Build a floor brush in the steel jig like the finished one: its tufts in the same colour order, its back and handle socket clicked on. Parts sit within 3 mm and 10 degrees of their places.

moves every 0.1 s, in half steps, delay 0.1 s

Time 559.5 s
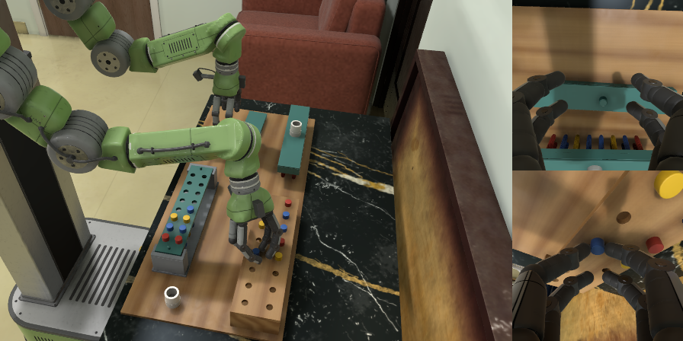C543 R511693397521591463587500550014t518485647i518515647m482512646r482487646e421641422 L488689511500600500517500598071t518543646i518457646m482457646r482543646e415647519

R498418500r500509497
R493408503t500507498i500491497r500507498
R468434521t500506498
R441470539
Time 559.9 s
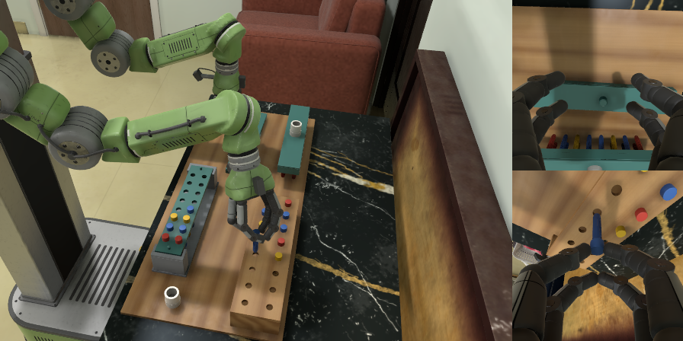C543 R510676398522590464587499550011t518486646i518514646m482507644r482494644e422639422 L488689511500600500517500598071t518543646i518457646m482457646r482543646e415647519

R423490548
R416498553
R416502553
R416502553
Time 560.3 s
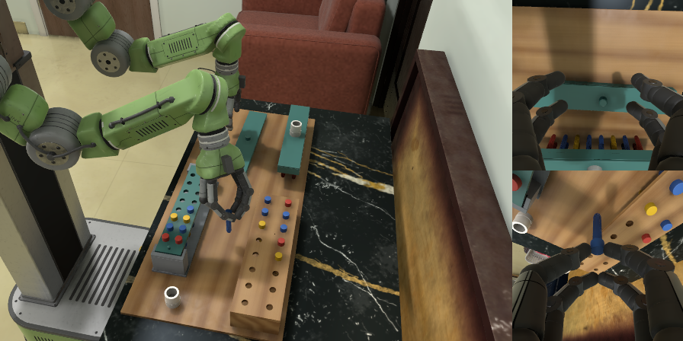C543 R494674409522590463586499550011t518487646i518514646m482507644r482494644e410642425 L488689511500600500517500598071t518543646i518457646m482457646r482543646e415647519

R416502553
R418502553
R418500551
R423502548
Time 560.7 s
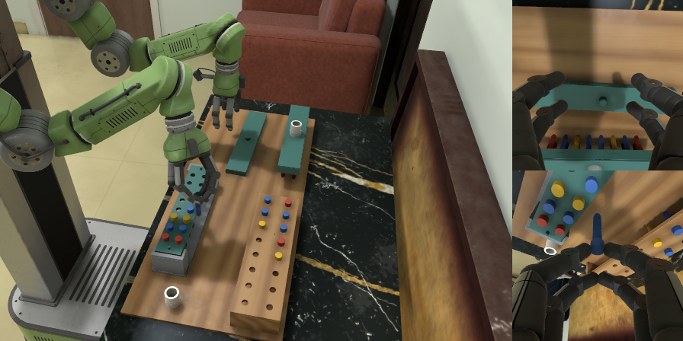C543 R476674420522590463587499550011t518487646i518514646m482507644r482494644e395644425 L488689511500600500517500598071t518543646i518457646m482457646r482543646e415647519

R443512535
R466520521
R482516509
hold
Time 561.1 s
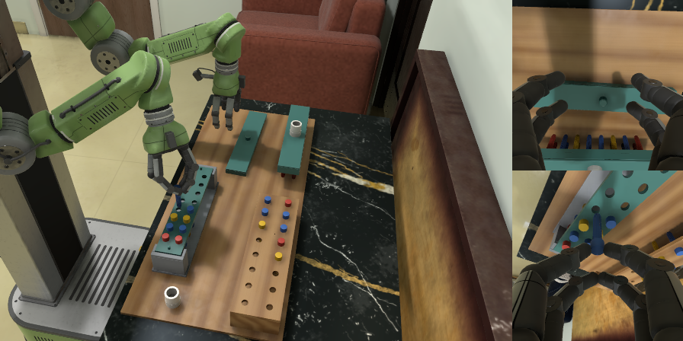C543 R466676427521590463587500550011t518487646i518514646m482507644r482494644e385645423 L488689511500600500517500598071t518543646i518457646m482457646r482543646e415647519

hold
hold
R498506500
R498516500
